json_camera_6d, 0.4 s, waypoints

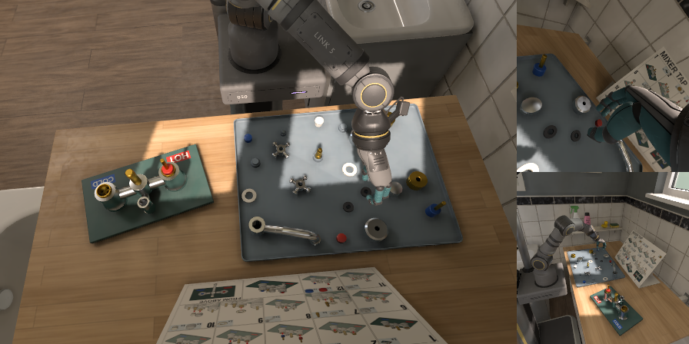R 231 30 680, 3 41 91, 21 89 -41, 31, tips 12 17 104, 20 61 105, 6 61 106. Base. Camera 1600, -3 -41 -91
{"arm": {"position": [0.231, 0.030, 0.680], "rotation": [0.977, -0.202, 0.062, 0.210, 0.888, -0.410], "gripper": 0.031, "thumb": [0.012, 0.017, 0.104], "index": [0.020, 0.061, 0.105], "middle": [0.006, 0.061, 0.106]}, "base": [0.000, 0.000, 0.000]}

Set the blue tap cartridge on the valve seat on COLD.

{"arm": {"position": [0.403, 0.062, 0.694], "rotation": [0.907, -0.395, 0.150, 0.421, 0.819, -0.390], "gripper": 0.031, "thumb": [0.012, 0.017, 0.104], "index": [0.020, 0.061, 0.105], "middle": [0.006, 0.061, 0.106]}, "base": [0.000, 0.000, 0.000]}
